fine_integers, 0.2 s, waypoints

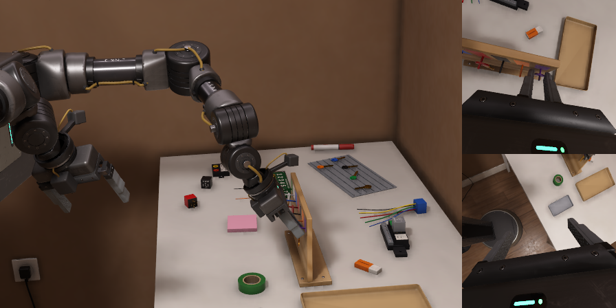R 382 -85 335, 20 47 -86, 97 1 24, 110. L 699 230 136, 53 17 -83, 30 -95 0, 20. Base. Camera 950 -1243 930, -24 89 -38, 97 24 -5
38226,-8533,33521,-19549,-21014,-7447,11000,69859,23045,13579,-28886,-4500,-8808,2010,0,0,0

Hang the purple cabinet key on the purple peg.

38234,-8526,33517,-19550,-21014,-7449,11000,69860,23046,13593,-28878,-4511,-8828,3142,-14,0,1
